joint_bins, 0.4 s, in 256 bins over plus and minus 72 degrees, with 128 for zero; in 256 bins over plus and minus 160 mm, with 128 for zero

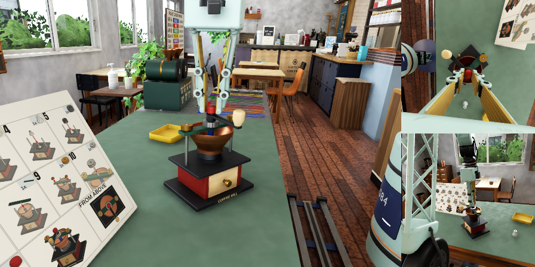R joints -4 19 126 0 34 -83, 592 41 231, 0 0 -100, 100 -5 0, 25. Torso joints 145. Camera 503 674 380, 17 -93 -34, -98 -19 2

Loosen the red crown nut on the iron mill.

128 128 128 128 128 67 1 128
